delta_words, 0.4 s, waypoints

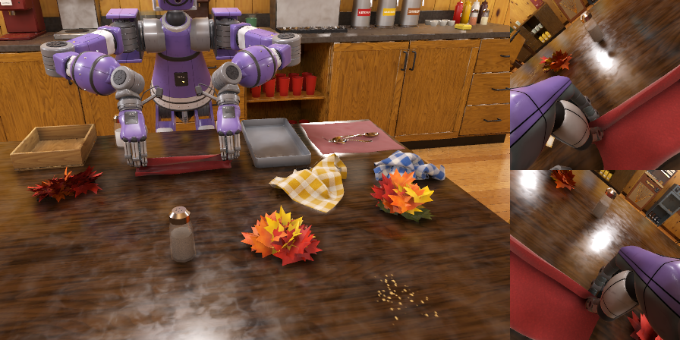R -308 453 983, 0 100 1, 24 1 -97, 0, tips 16 41 123, 21 55 125, 4 56 124, -12 52 122. L -84 454 1026, 0 100 1, -13 -1 99, 0, tips 16 -43 122, 20 -56 125, 4 -56 124, -13 -53 122. Base. Camera 1258, 0 44 90, 100 0 0

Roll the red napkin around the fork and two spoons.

R right 1 down 8 near 6 tipaway 6 tipleft 2t502516494i499490496m500496498r500501500 L right 1 down 8 near 6 tipaway 6 tipleft 1t502485494i500510497m500504498r500499500 B500500500
